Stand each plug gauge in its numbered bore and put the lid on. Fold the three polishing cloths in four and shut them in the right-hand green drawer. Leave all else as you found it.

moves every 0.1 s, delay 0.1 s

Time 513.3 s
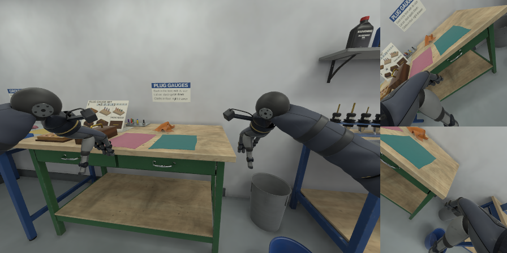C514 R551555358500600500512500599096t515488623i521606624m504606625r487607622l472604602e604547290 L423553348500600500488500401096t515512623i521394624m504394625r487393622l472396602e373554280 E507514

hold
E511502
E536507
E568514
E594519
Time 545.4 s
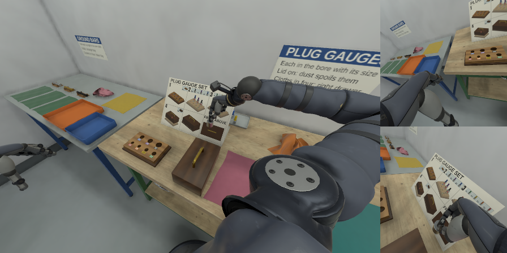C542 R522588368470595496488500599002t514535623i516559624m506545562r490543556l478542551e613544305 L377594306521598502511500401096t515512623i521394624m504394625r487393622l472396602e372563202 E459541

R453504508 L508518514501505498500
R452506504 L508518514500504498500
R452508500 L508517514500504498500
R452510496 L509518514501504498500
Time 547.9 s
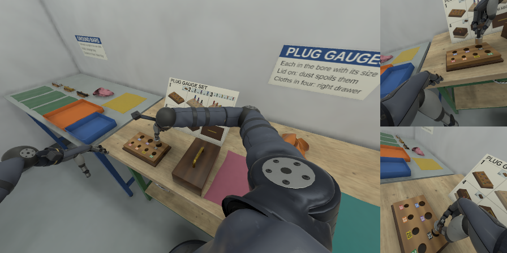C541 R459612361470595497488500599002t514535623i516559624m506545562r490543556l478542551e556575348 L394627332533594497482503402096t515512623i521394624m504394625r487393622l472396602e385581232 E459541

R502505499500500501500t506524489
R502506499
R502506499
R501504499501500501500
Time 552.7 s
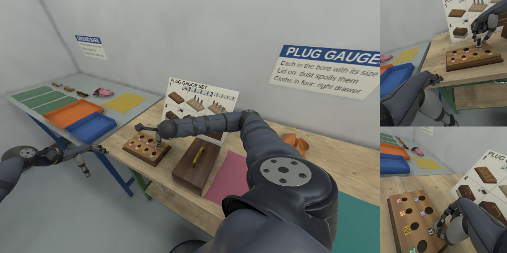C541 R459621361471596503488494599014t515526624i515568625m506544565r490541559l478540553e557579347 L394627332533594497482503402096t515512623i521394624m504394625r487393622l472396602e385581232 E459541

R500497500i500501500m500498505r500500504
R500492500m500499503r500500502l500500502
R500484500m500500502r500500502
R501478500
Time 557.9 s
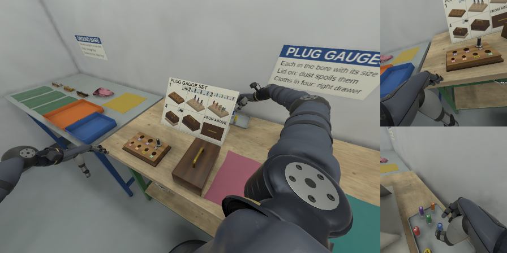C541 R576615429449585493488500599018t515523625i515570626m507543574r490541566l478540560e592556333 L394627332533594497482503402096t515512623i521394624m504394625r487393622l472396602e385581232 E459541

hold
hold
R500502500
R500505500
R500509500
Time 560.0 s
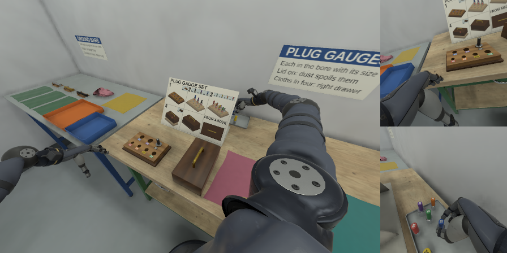C541 R575623430448585494488500599009t515530625i515564626m507543574r490541566l478540560e589560335 L394627332533594497482503402096t515512623i521394624m504394625r487393622l472396602e385581232 E459541

Rt500505500i501494500
Rt500502499i500498499
Rt500507498i501493498m500500499r500500499l501500499
Rt501512496i502488496m500500497r500500497l501500497
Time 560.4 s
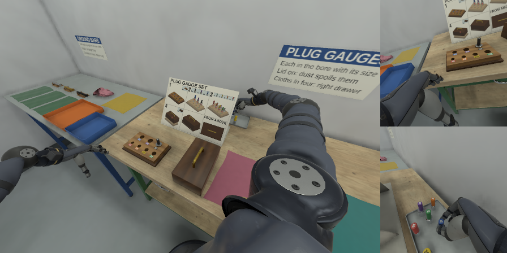C541 R575623430448585494488500599004t515533625i516559626m507543574r490541566l478540560e589560335 L394627332533594497482503402096t515512623i521394624m504394625r487393622l472396602e384581232 E459541

Rt502515495i503485495
Rm500500497r500500497
Rt502515495i502485494m500500497r500500497l500500498
Rm500500497l500500498
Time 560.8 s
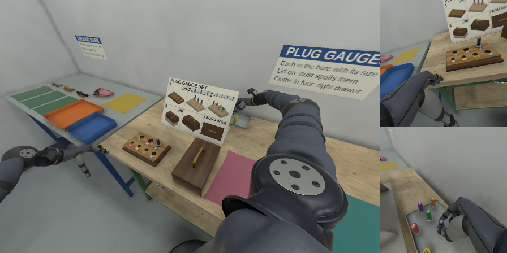C541 R575623430448585494488500599002t515534624i517558626m507544571r491540563l479540557e589560335 L394627332533594497482503402096t515512623i521394624m504394625r487393622l472396602e384581232 E459541

Rm500500497r499500497l500501498
Rm500500497r499500497l501501498
hold
Rm500500497r500501497l500501498
hold
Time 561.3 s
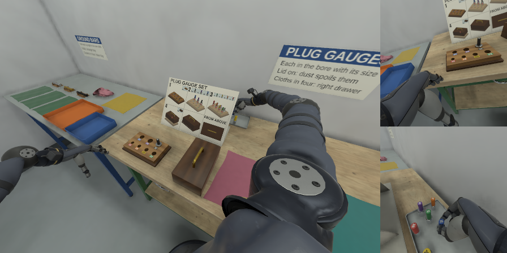C541 R575623430448585494488500599002t515534624i516558625m507544566r490541559l479541553e589560335 L394627332533594497482503402096t515512623i521394624m504394625r487393622l472396602e384581232 E459541

R500499500m500500497l500500498
Rm500501498r500501498l500501498
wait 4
Re503504497 Le500500500
Re504504496
Re504508496 Le500499500
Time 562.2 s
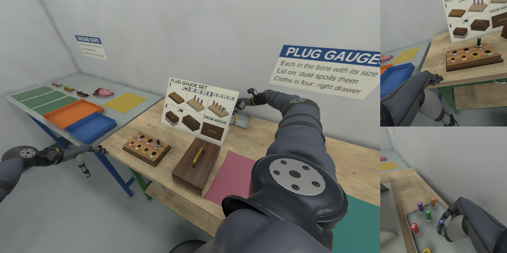C541 R575623430448585494488500599003t515534624i516558625m507545563r490542556l478542551e589560335 L394627332533594497482503402096t515512623i521394624m504394625r487393622l472396602e384581232 E459541

hold
R502499499e504510494
Re502507498
hold
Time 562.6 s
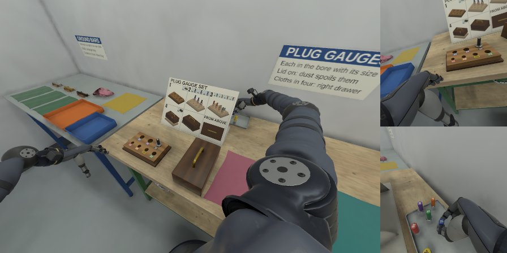C541 R575623430448585493488500599003t515534624i516558625m507545563r490542556l478542551e591563334 L394627332533594497482503402096t515512623i521394624m504394625r487393622l472396602e384581232 E459541

Re501505497
hold
Re501506498
hold
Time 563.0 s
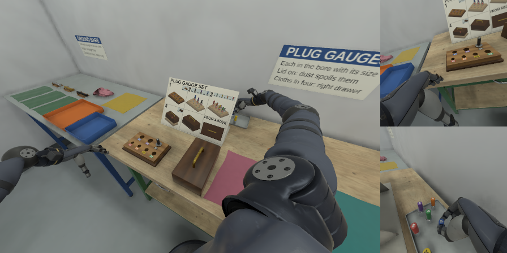C541 R575623430448585493488500599003t515534624i516558625m507545563r490542556l478542551e591565333 L394627332533594497482503402096t515512623i521394624m504394625r487393622l472396602e385581232 E459541

Re500507499
hold
Re500508499
Rt503515495m500500499r500501500e500509498
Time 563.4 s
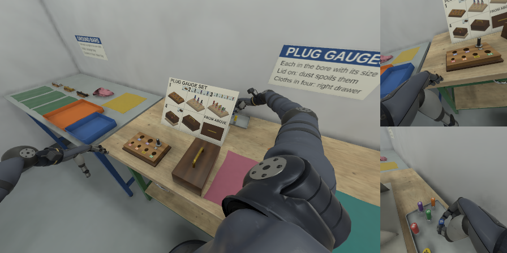C541 R575623430448585493488500599003t515534624i516558625m507545563r490542556l478542551e591567333 L394627332533594497482503402096t515512623i521394624m504394625r487393622l472396602e384581232 E459541

Re499511498
hold
Re499508498
Re498512498
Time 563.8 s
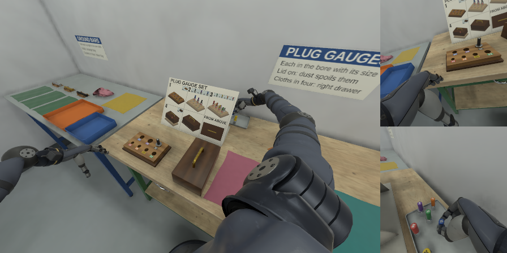C542 R575623430448585494488500599003t515534624i516558625m507545562r490543556l478542551e591571332 L394627332533594497482503402096t515512623i521394624m504394625r487393622l472396602e384581232 E459541

Re496513500
Re495512500
Re495512500
Re494512500
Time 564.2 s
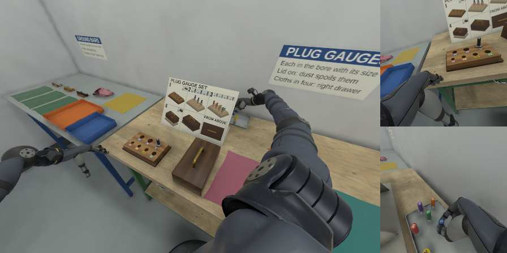C541 R575623430448585494488500599003t515534624i516558625m507545562r490543556l478542551e589576332 L394627332533594497482503402096t515512623i521394624m504394625r487393622l472396602e384581232 E459541

Re493511501
Re492511501
Re491511502
Re490510503
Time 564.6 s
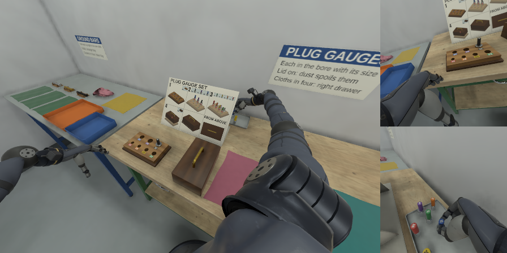C541 R575623430448585494488500599003t515534624i516558625m507545562r490543556l478542551e587581332 L394627332533594497482503402096t515512623i521394624m504394625r487393622l472396602e384581232 E459541

R500498500e491507502
R500494499e497503501
R500489499
R501485499
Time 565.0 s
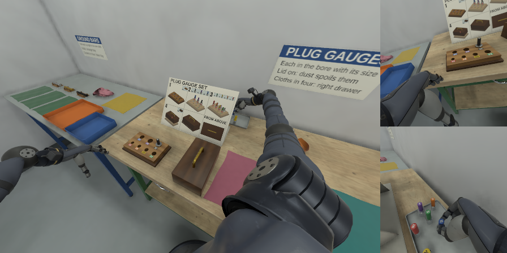C542 R575622430448585494488500599003t515534624i516558625m507545562r490543556l478542551e583584333 L394627332533594497482503402096t515512623i521394624m504394625r487393622l472396602e384581232 E459541

R502482497
R507482493
R513484488
R520486482
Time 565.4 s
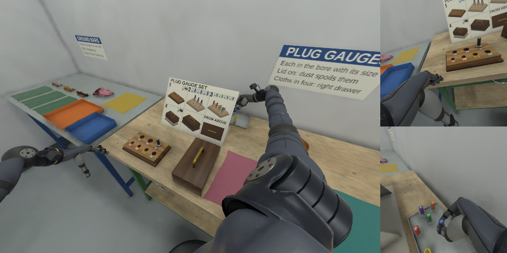C542 R576616428448585494488500599003t515534624i516558625m507545562r490543556l478542551e586583332 L394627332533594497482503402096t515512623i521394624m504394625r487393622l472396602e385581232 E459541

R523488478
R524488477
R522487476
R518487474
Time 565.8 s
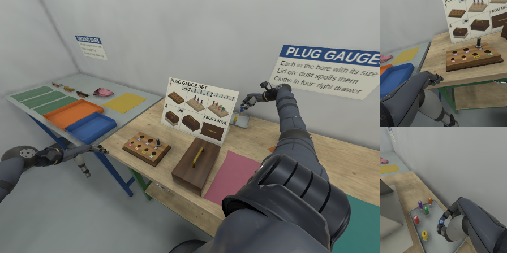C541 R585610420448585494488500599003t515534624i516558625m507545562r490543556l478542551e593584325 L394627332533594497482503402096t515512623i521394624m504394625r487393622l472396602e384581232 E459541

R511486469
R503484463500502500500
R497483458499503500500
R493483455499503500500
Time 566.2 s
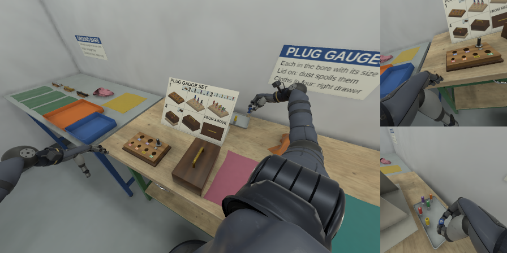C542 R591604407448585495490500599003t515534624i516558625m507545562r490543556l478542551e598591315 L394627332533594497482503402096t515512623i521394624m504394625r487393622l472396602e384581232 E459541

R489483455499503500500
R486484455499503500500
R482484457499503500500
R477485459499502500500
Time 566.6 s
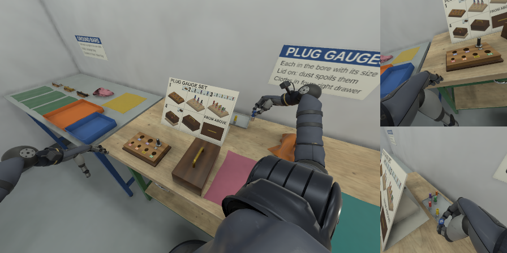C541 R587597389448586498495500600003t515534624i516558625m507545562r490543556l478542551e599601302 L394627332533594497482503402096t515512623i521394624m504394625r487393622l472396602e384581232 E459541

R471487462499501501500
R465489467
R460490473
R457491477e500504490
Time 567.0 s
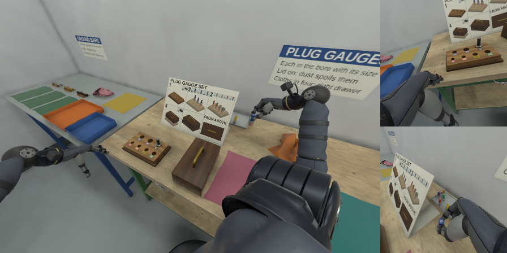C541 R576591373449586499499500600003t515534624i516558625m507545562r490543556l478542551e597608294 L394627332533594497482503402096t515512623i521394624m504394625r487393622l472396602e384581232 E459541

R454492480e508497488
R453494483e506496494
R452495488e501497505
R451496496500500500500
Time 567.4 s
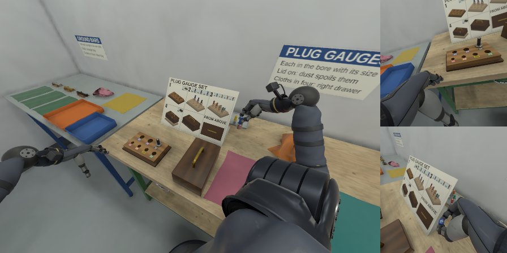C541 R557588364448586498498501600003t516534624i516558625m507545562r490543556l478542551e598608291 L394627332533594497482503402096t515512623i521394624m504394625r487393622l472396602e384581233 E459541

R451498503
R452499508
R453499511
R453500512
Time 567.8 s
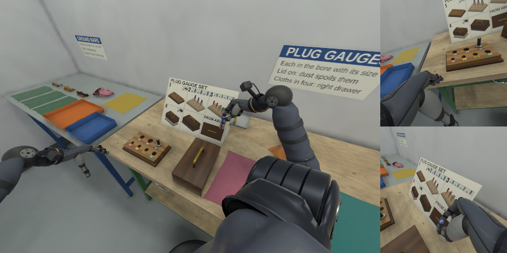C541 R536588364449586498498501600003t516534624i516558625m507545562r490543556l478542551e599604298 L394627332533594497482503402096t515512623i521394624m504394625r487393622l472396602e385581232 E459541

R453501513e494482533
R452501513
R452501512
R452502509
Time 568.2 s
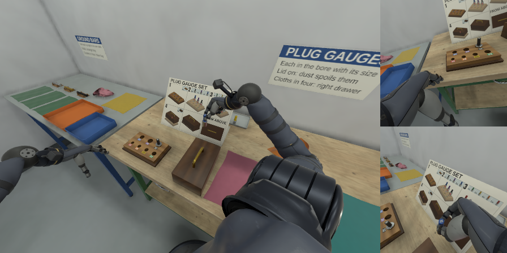C541 R516588369449586498498501600003t516534624i516558625m507545562r490543556l478542551e597595312 L394627332533594497482503402096t515512623i521394624m504394625r487393622l472396602e384581232 E459541

R455503507
R462503505
R469502503
R472502503
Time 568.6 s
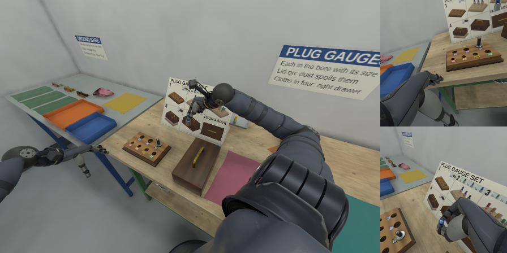C541 R497590372449586498498501600003t516534624i516558625m507545562r490543556l478542551e595578326 L394627332533594497482503402096t515512623i521394624m504394625r487393622l472396602e385581232 E459541

R467503504
R458505504
R452506503
R450506502
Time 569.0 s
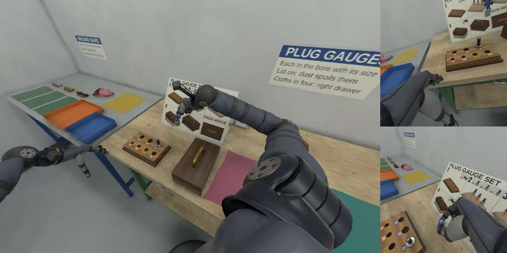C541 R482592374449586498498501600003t516534624i516558625m507545562r490543556l478542551e581583336 L394627332533594497482503402096t515512623i521394624m504394625r487393622l472396602e384581232 E459541

R451506501
R452506502
R452506502
R452506502
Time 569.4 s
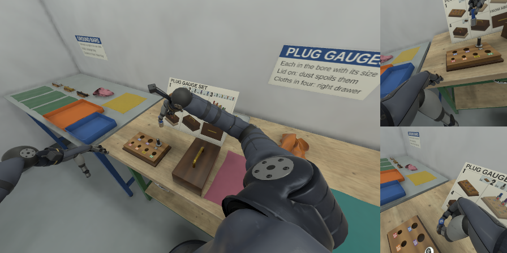C541 R461595375449586498498501600003t516534624i516558625m507545562r490543556l478542551e558592341 L394627332533594497482503402096t515512623i521394624m504394625r487393622l472396602e385581232 E459541

R456507502
R462509502
R471512501
R479514500
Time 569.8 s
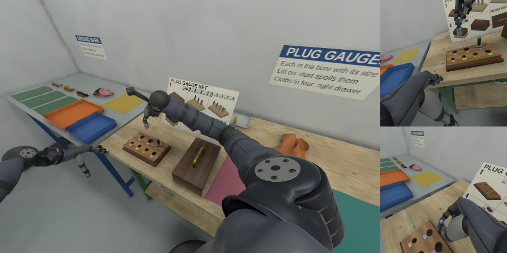C541 R443598376449586498498501600003t516534624i516558625m507545562r490543556l478542551e539595342 L394627332533594497482503402096t515512623i521394624m504394625r487393622l472396602e385581232 E459541

R486517500
R491520500
R493521499
R495521500
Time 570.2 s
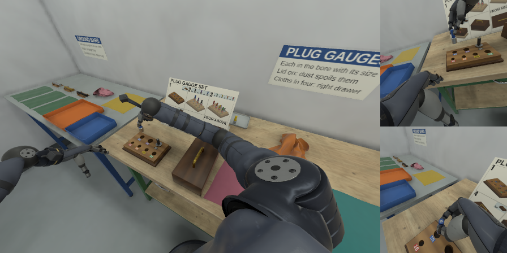C541 R435606376449586498498501600003t516534624i516558625m507545562r490543556l478542551e534598340 L394627332533594497482503402096t515512623i521394624m504394625r487393622l472396602e385581232 E459541

R496517499
R497512499
R499506500
R500502500
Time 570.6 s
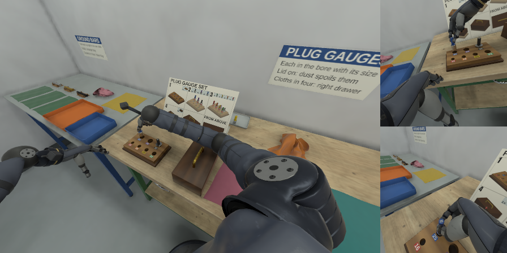C541 R433613376448586498498501600003t516534624i516558625m507545562r490543556l478542551e533601338 L394627332533594497482503402096t515512623i521394624m504394625r487393622l472396602e385581232 E459541

hold
hold
hold
Re505492506
Re509481513
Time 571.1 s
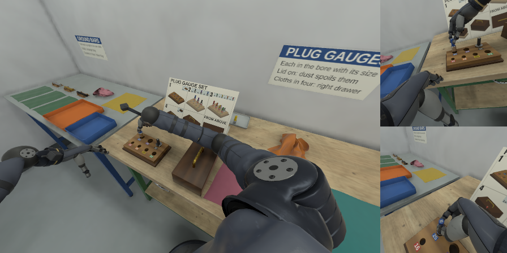C541 R433614376449586498498501600003t516534624i516558625m507545562r490543556l478542551e533602338 L394627332533594497482503402096t515512623i521394624m504394625r487393622l472396602e385581232 E459541

Re511474517
Re510472516
Re508472514
Re507471513
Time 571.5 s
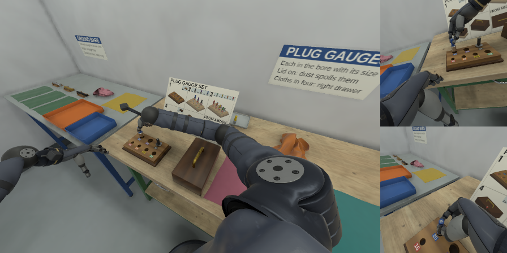C541 R433614376448586499498500600003t516534624i516558625m507545562r490543556l478542551e537592344 L394627332533594497482503402096t515512623i521394624m504394625r487393622l472396602e384581232 E459541

Re506473511
Re504472510
Re503471509
Re502475507
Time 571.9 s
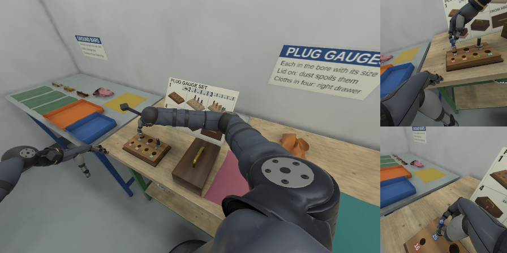C541 R433614376448586499498501600003t516534624i516558625m507545562r490543556l478542551e539580349 L394627332533594497482503402096t515512623i521394624m504394625r487393622l472396602e384581232 E459541

hold
hold
hold
R500500500501500500500
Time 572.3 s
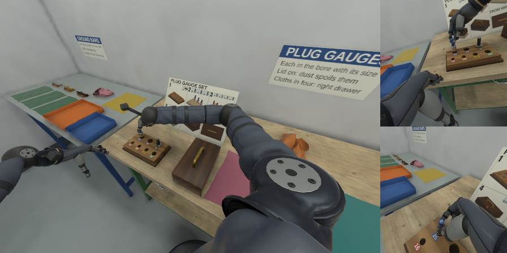C541 R433614376448586498498501600003t516534624i516558625m507545562r490543556l478542551e540574351 L394627332533594497482503402096t515512623i521394624m504394625r487393622l472396602e385581232 E459541

R500502499502500501500
R501503498503500501500e501500500
R501503499e501500500
R501503500502500500500
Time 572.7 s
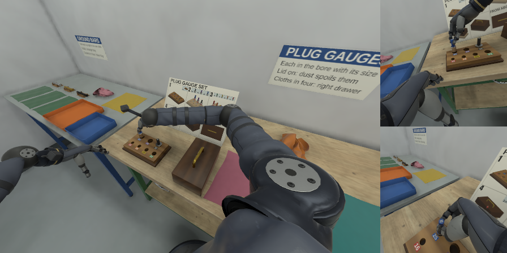C541 R433615376448585501498498600003t516534624i516558625m507545562r490543556l478542551e540574351 L394627332533594497482503402096t515512623i521394624m504394625r487393622l472396602e385581232 E459541

R500504499
R500504499
R500503500
R500503500
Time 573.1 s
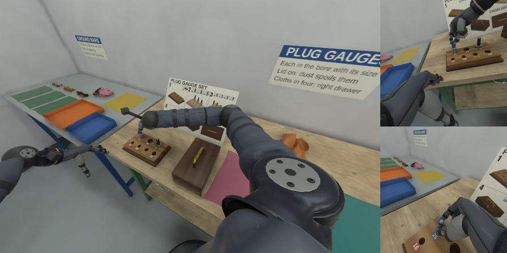C541 R433616376448585502498496600003t516534624i516558625m507545562r490543556l478542551e540575350 L394627332533594497482503402096t515512623i521394624m504394625r487393622l472396602e385581232 E459541

R500504500
R501504500
R501503500
hold
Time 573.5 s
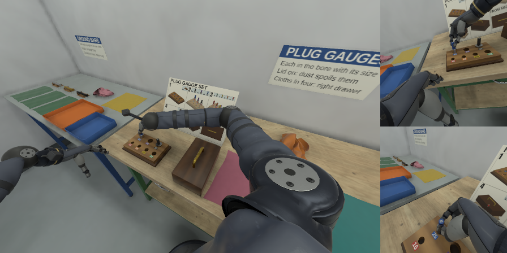C541 R433618376448585502498496600003t516534624i516558625m507545562r490543556l478542551e540576350 L394627332533594497482503402096t515512623i521394624m504394625r487393622l472396602e385581232 E459541

hold
R500499499
hold
hold
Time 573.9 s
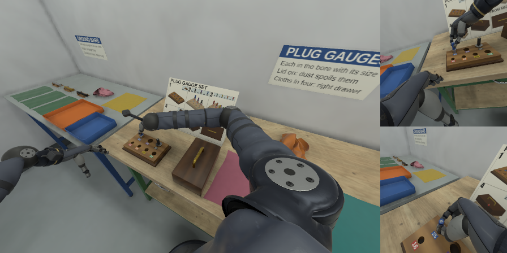C541 R433619376448585502498496600003t516534624i516558625m507545562r490543556l478542551e540576350 L394627332533594497482503402096t515512623i521394624m504394625r487393622l472396602e385581232 E459541

R500501500
R500503500
R500505499
R500506499
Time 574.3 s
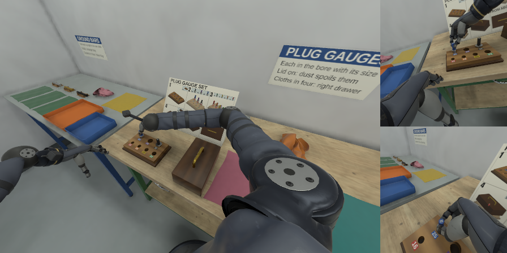C541 R433619376448585502498496600003t516534624i516558625m507545562r490543556l478542551e540577350 L394627332533594497482503402096t515512623i521394624m504394625r487393622l472396602e384581232 E459541

R500505499
R500504500
hold
hold
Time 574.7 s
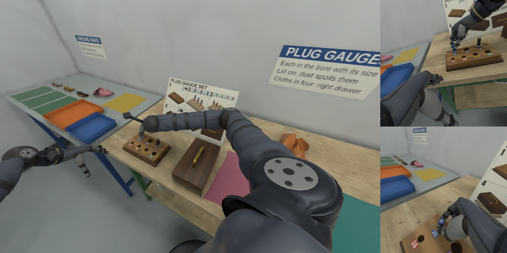C541 R433621376448585502498496600003t516534624i516558625m507545562r490543556l478542551e540578350 L394627332533594497482503402096t515512623i521394624m504394625r487393622l472396602e384581232 E459541

R500501499t501511497i502489496
Rt500504499i500496499
Rt500499500i500501500
R500500500t500498500i500502500
Rt500496500i500503500
Rt500496500i499503500
Ri499504500m500499505r500500503l500498503
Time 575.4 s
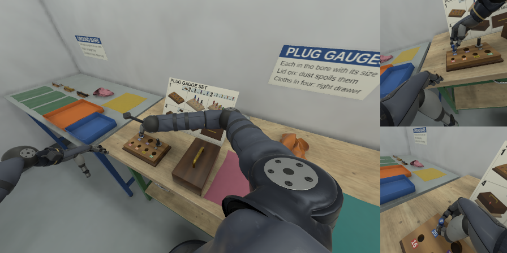C541 R433622376448585502498496600006t516532624i516561626m507545562r490543556l478542551e540578350 L394627332533594497482503402096t515512623i521394624m504394625r487393622l472396602e384581232 E459541

Rm500499504r500499504l501497505
Rt499499500m499499508r500498507l501498506
Rt499500500m499500504r500499504
Rt499497500i500503500r499501503l500500504
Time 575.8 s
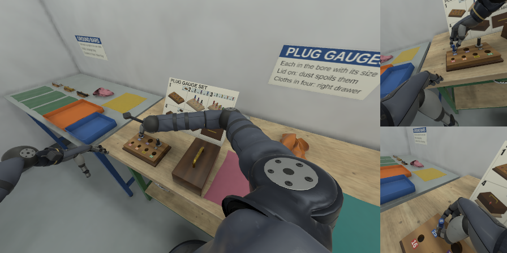C541 R433622376448585502498496600011t516529624i515565626m507544567r490542560l479539555e540578350 L394627332533594497482503402096t515512623i521394624m504394625r487393622l472396602e384581232 E459541

Rt500495500i500505500m500500502r500500502l500500502
R500499500m500500502r500500502l500500502
Rm500500502
Rm500500502r500499501
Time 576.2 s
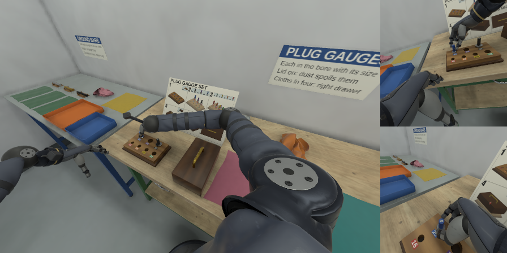C541 R433621376448585502498496600017t515525624i515569626m506543571r490541564l478540559e540578350 L394627332533594497482503402096t515512623i521394624m504394625r487393622l472396602e384581232 E459541

Rm500500502r500499501
Rm500500502
Rr500500501l500499500
Rr500500501
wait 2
R500496500
R500491500
R501484500e501490503
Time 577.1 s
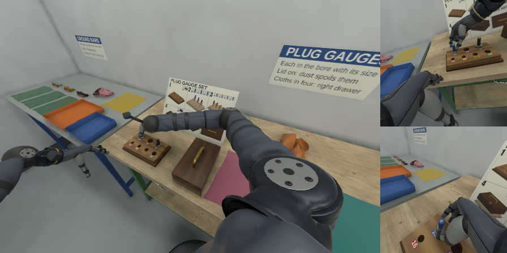C541 R433621376448585502498496600018t515524624i515571626m506543574r490540566l478539559e540578350 L394627332533594497482503402096t515512623i521394624m504394625r487393622l472396602e384581232 E459541

R502478500e502488503
R508475500500500499500e507487503
R516477499500500497500e512485503
R527481499500499495500
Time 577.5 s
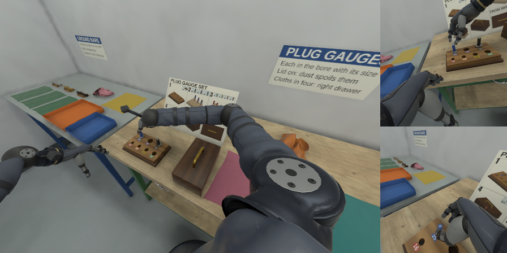C541 R435613376448586502498496600018t515524624i515571626m506543574r490540566l478539559e541573351 L394627332533594497482503402096t515512623i521394624m504394625r487393622l472396602e385581232 E459541

R537484498500499492500i500499500
R543486498500499491500
R544486498500499491500
R544486498499499491500
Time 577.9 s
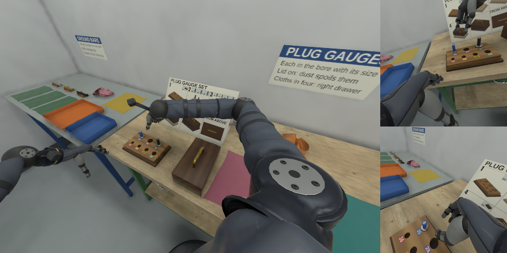C541 R449605375457590502497496600018t515524624i515570626m506543574r490540566l478539559e552567351 L394627332533594497482503402096t515512623i521394624m504394625r487393622l472396602e384581232 E459541

R545486498499500491500t500501500
R545486498499500491500
R545486498500499490500
R544486498500499490500
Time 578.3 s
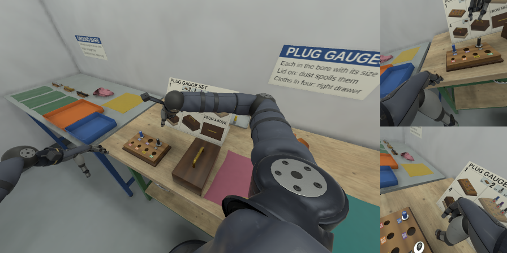C541 R469600374469595501496497600017t515524624i515570626m506543574r490540566l478539559e566562348 L394627332533594497482503402096t515512623i521394624m504394625r487393622l472396602e385581232 E459541

R544486497499499491500
R544487497499499491500
R545487498499499490500
R545488497499499490500
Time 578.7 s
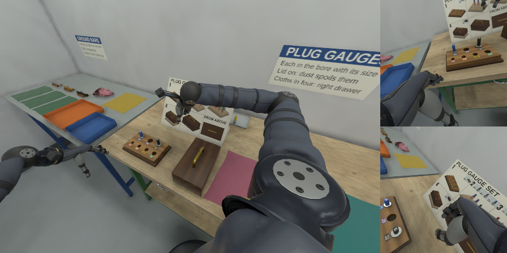C541 R488594373482598501494498600017t515525624i515570626m506543574r490540566l478539559e579558342 L394627332533594497482503402096t515512623i521394624m504394625r487393622l472396602e384581232 E459541

R545489495500499491500
R545491493500499494500
R546493491500499497500
R546496490
